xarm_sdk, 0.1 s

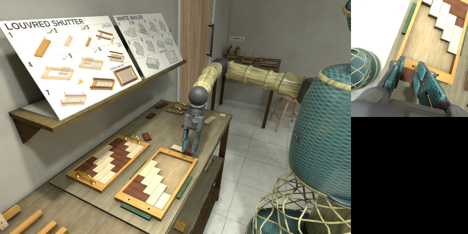R 648 44 79, 10 36 -93, 96 -27 0, 32. Camera 617 797 634, 11 -87 -47, -99 -13 0
arm.set_servo_cartesian([647.5, 44.0, 79.1, 179.8, -21.9, 74.6])
arm.set_gripper_position(242)

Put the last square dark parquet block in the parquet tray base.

arm.set_servo_cartesian([659.2, 85.8, 92.9, 179.9, -21.9, 74.1])
arm.set_gripper_position(1)
